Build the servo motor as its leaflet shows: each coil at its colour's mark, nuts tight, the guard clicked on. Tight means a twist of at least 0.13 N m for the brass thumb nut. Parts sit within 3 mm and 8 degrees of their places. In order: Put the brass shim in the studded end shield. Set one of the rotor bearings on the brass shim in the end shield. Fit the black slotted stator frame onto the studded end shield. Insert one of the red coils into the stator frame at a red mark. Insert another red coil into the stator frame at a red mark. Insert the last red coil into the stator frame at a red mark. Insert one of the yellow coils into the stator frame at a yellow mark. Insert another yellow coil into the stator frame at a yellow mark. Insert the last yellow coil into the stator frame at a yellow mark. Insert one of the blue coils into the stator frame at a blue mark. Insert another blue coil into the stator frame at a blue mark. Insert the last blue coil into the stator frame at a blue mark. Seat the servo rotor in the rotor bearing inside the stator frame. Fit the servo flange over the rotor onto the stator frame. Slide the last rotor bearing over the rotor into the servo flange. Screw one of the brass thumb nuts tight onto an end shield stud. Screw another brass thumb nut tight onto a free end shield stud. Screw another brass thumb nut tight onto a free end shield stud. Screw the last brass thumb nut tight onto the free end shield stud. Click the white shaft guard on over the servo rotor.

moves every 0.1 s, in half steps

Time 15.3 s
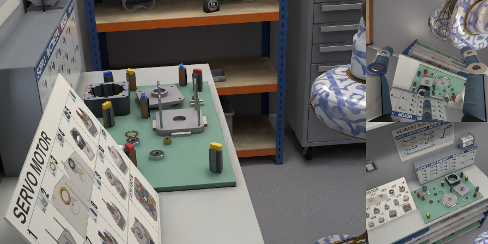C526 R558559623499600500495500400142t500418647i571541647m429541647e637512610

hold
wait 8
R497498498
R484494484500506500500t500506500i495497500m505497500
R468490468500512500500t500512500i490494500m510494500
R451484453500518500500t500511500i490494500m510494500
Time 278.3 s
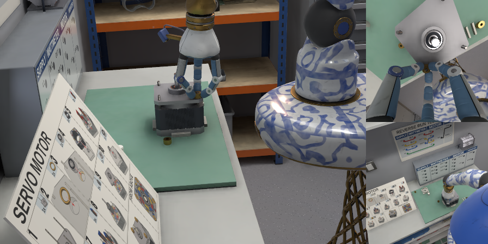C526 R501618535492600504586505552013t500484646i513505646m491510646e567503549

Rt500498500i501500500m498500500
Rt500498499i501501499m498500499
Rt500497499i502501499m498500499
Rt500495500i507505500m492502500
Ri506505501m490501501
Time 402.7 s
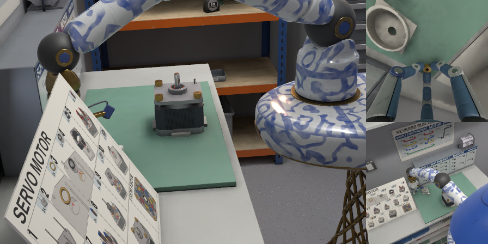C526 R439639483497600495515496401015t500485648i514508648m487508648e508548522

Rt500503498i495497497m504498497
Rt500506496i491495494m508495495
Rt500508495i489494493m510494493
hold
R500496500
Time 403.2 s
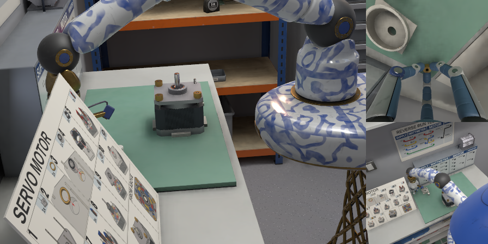C526 R439639483497600495515496401013t500486646i513507646m488507646e508548522

R502478501499498502500m509495495
R501454503499496502500i490495495
R503426506500490500500
R508408509501486498500
R519400523503480499500
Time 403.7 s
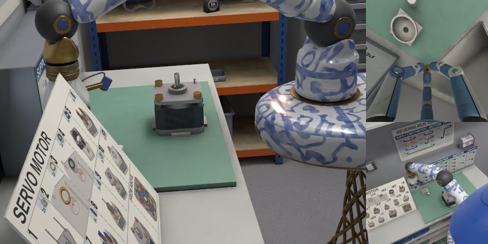C526 R439625484497600495522496402013t500486646i513507646m488507646e511542524

R530402536502476501500
R541414549500472500500
R550426561501470498500
R559444574502468497500
R565460579501466498500
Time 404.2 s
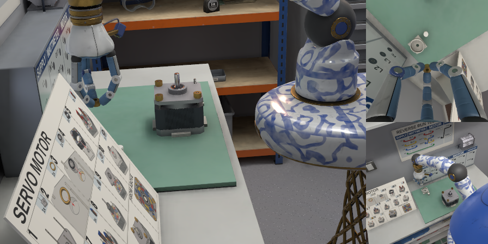C526 R453602500498600495549497413013t500486646i513507646m488507646e524523536

R569476584501466498500
R571488585502466497500
R571496585502464497500
R570500587501464498500
R572500588501466498500
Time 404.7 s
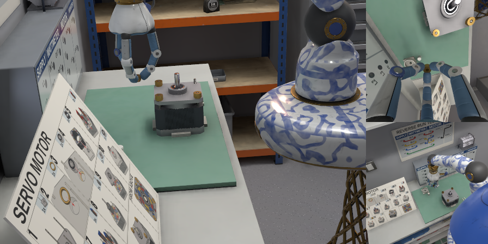C526 R470600520499600495572498430013t500486646i513507646m488507646e542510548

R572500588501468498500m508494496
R572502588501468498500
R573506586502468497500
R571512585502472497500
R568520583501474498500
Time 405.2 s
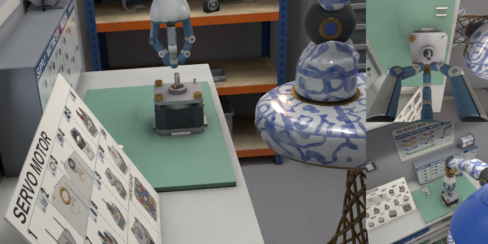C526 R491602545501600496590498456013t500486646i513507646m487507646e561504552

R561532575501478498500
R552540562501482498500
R533544540501488498500
R516542521501492498500
R505526507
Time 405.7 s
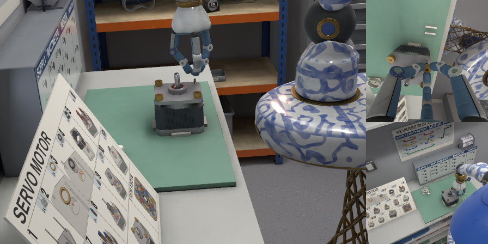C526 R500613557503600496595496468013t500486646i513507646m487507646e565503553

R501508503
hold
hold
R498504499
R498508499502498501500
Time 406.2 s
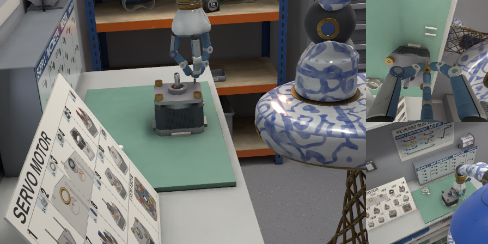C526 R500613557502600497595497468013t500486646i513507646m487507646e565503553

R500508500
R500508500
R500508500
R500506500t500507497m509493495
R500504500
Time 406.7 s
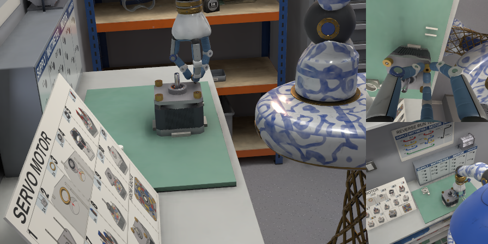C526 R500616557502600497595497469013t500486646i513507646m487507646e563503554

hold
hold
R500498500
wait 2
R502504501497506510500
R503508502494512518500
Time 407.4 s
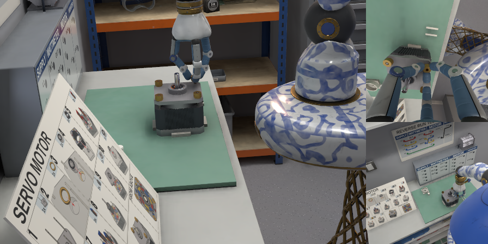C526 R500616557499600496594499467013t500486646i513507646m487507646e564503553

R504506500496522511500
R503502499498534503500
R501502498501546498500
R502502497501558494500
R499502497500580493500
